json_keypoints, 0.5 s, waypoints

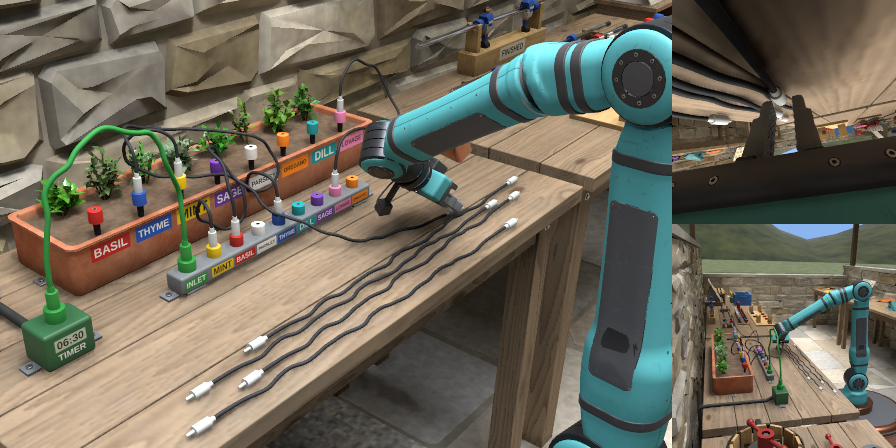R 536 -231 826, -13 -73 -66, 98 -18 0, 19. Camera -297 969 1527, 61 -65 -46, -72 -69 1
{"arm": {"points": [551.8, -142.6, 905.9, 516.6, -227.4, 826.2, 554.9, -234.2, 826.0]}}

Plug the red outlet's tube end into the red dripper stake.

{"arm": {"points": [562.9, -144.6, 898.2, 527.7, -229.3, 818.4, 566.0, -236.1, 818.2]}}
